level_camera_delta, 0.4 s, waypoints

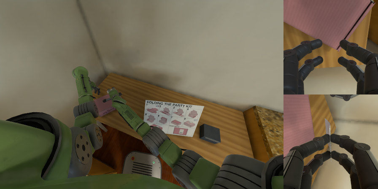R -256 641 503, -45 47 76, -24 -88 40, 0, tips 18 -6 146, 18 5 146, -18 6 147, -18 -6 146. L -419 685 499, 0 100 0, -49 0 -87, 30, tips 19 23 147, 18 -23 146, -18 -23 147, -18 23 146. Base. Camera 855, 0 81 59, 100 0 0

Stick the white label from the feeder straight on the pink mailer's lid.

R462542484500500500500t500508496i500487494m500486494r500513494 L500500500t500500500i500500500m500500500r500500500 B500500500
